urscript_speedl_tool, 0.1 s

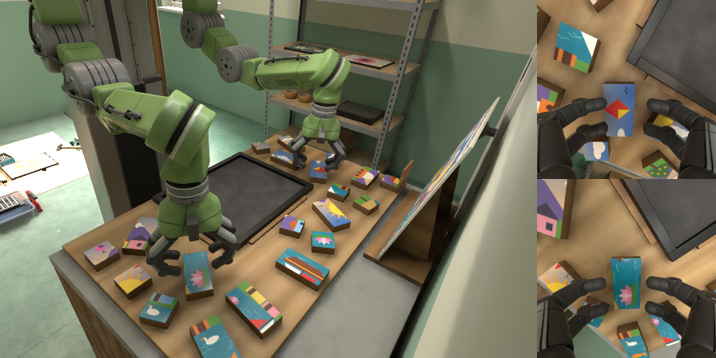R -103 426 373, 0 100 0, 96 0 29, 48, tips 18 -32 131, 18 32 130, -18 32 130, -18 -32 130. L 148 434 729, 0 100 0, -98 0 18, 48, tips 18 32 131, 18 -32 131, -18 -32 131, -18 32 131. Base. Camera 1323, 3 55 83, 100 -5 0

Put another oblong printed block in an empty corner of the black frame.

speedl(in_tool([0.000, 0.000, 0.000, 0.00, 0.00, 0.00]), a=5) # right
rq_move(157) # right
set_thumb([0.000, 0.000, 0.000]) # right
set_index([0.000, 0.000, 0.000]) # right
set_middle([0.000, 0.000, 0.000]) # right
set_ring([0.000, 0.000, 0.000]) # right
speedl(in_tool([-0.010, -0.011, -0.002, 0.00, 0.00, 0.00]), a=5) # left
rq_move(157) # left
set_thumb([0.000, 0.000, 0.000]) # left
set_index([0.000, 0.000, 0.000]) # left
set_middle([0.000, 0.000, 0.000]) # left
set_ring([0.000, 0.000, 0.000]) # left
set_base([0.000, 0.000, 0.00])
